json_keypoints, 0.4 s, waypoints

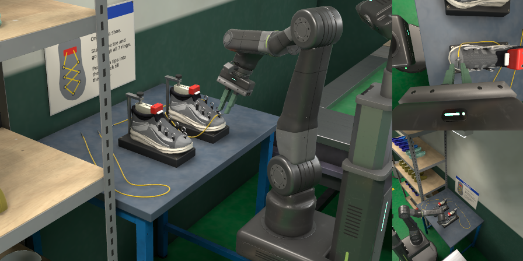R 379 -116 105, 23 28 -93, 97 1 24, 14. Base. Camera -530 1361 859, 51 -74 -44, -82 -58 3
{"arm": {"points": [351.1, -150.1, 216.6, 361.9, -116.3, 100.6, 395.4, -116.1, 109.0]}, "base": [0.0, 0.0, 0.000]}

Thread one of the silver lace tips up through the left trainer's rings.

{"arm": {"points": [355.4, -150.7, 198.3, 365.9, -113.6, 83.4, 399.3, -113.2, 91.7]}, "base": [0.1, 0.0, 0.000]}
